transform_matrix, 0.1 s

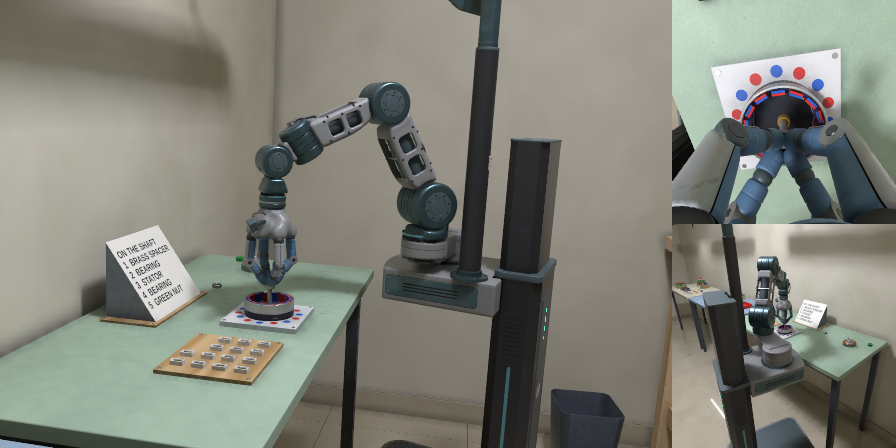R 314 451 94, 0 0 -100, 79 -61 0, 6, tips 0 -12 155, 12 0 155, 0 12 155, -13 0 155. Base. Camera -429 1643 456, 43 -89 -16, -89 -45 5
matrix: 0.608 0.794 0.004 0.314 0.794 -0.608 -0.002 0.451 0.001 0.004 -1.000 0.094; gripper: 0.006; thumb: 0.000 -0.012 0.155; index: 0.012 0.000 0.155; middle: 0.000 0.012 0.155; ring: -0.013 0.000 0.155
base: 0.000 0.000 0.000

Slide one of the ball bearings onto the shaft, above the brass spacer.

matrix: 0.609 0.793 0.005 0.315 0.793 -0.609 -0.002 0.450 0.001 0.005 -1.000 0.077; gripper: 0.000; thumb: 0.000 -0.004 0.151; index: -0.002 0.000 0.147; middle: 0.000 -0.002 0.147; ring: 0.001 0.000 0.147
